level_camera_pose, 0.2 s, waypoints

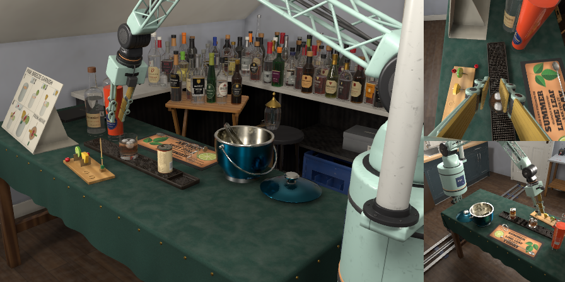R -351 531 1707, -27 92 28, 81 6 58, 28. Base. Camera 1470, 0 35 94, 100 -1 0
R412633677473592528581506558028 B500500500

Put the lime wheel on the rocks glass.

R399632671471591530583508556028
